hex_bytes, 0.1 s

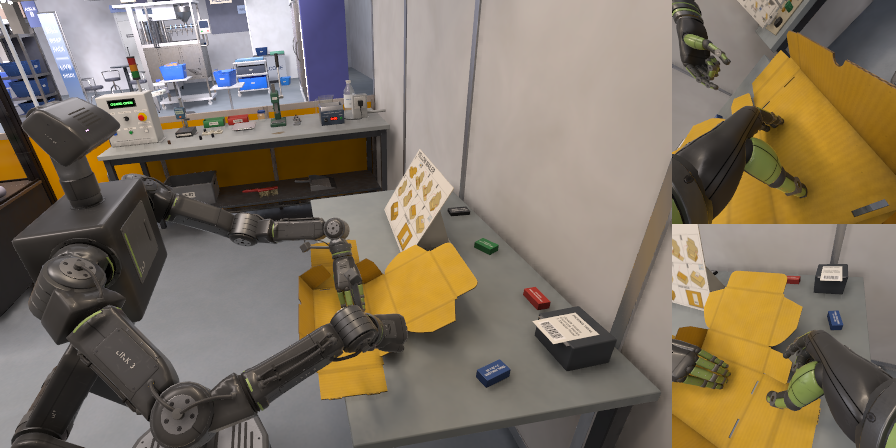R 50 633 656, -22 75 62, 97 14 18, 40, tips 15 9 125, 15 84 126, 6 44 75, -10 41 66, -22 39 59. L -24 735 873, 11 99 -2, -8 3 100, 96, tips 15 12 123, 21 -104 125, 4 -107 126, -13 -107 122, -28 -105 102. Base. Camera 1530, -4 47 88, 100 8 0

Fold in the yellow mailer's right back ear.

7E48147E17D18568B896E800800800800800800800800800800800800800800800800800800800800800000800800800800800800800800800800800800800800800800800800
